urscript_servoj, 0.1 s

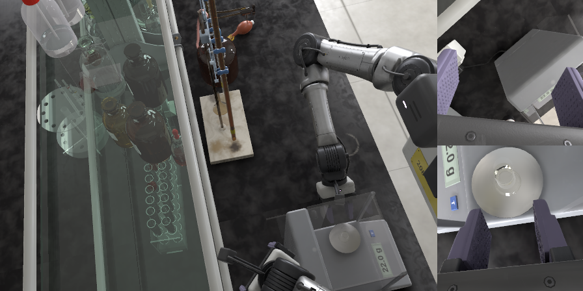R joints 38 56 -91 137 -137 37 -7, 234 -85 142, 1 72 -69, 100 -1 0, 44. L joints 144 19 -146 112 150 -31 172, 496 84 456, 16 -37 -91, -75 -65 13, 94. Torso joints 508. Camera 526 268 1372, 0 -47 -88, -97 20 -11
servoj([0.6604, 0.9731, -1.5855, 2.3866, -2.3968, 0.6398, -0.1265]) # right
rq_move(135) # right
servoj([2.5081, 0.3401, -2.5499, 1.9462, 2.6099, -0.5440, 3.0107]) # left
rq_move(0) # left
set_torso([0.508])

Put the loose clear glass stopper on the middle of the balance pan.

servoj([0.7326, 1.0946, -1.6603, 2.4032, -2.3043, 0.5430, -0.2238]) # right
servoj([2.5110, 0.3408, -2.5484, 1.9443, 2.6114, -0.5493, 3.0106]) # left
set_torso([0.506])
